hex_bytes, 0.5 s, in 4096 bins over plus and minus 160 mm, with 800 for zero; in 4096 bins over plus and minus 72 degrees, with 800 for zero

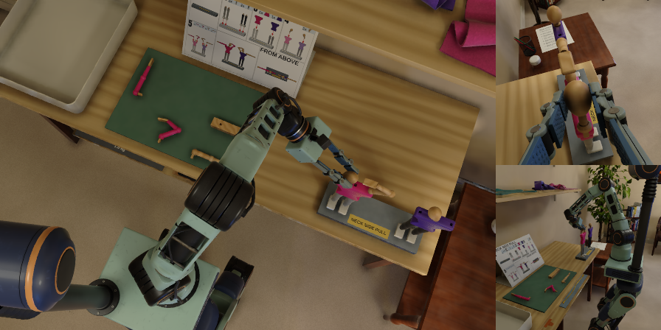R 251 1162 298, 70 58 -42, -46 -8 -88, 30. Base. Camera 1481, 0 96 27, 100 0 0

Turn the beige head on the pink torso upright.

8478077AA793A2E80DFFF800800800
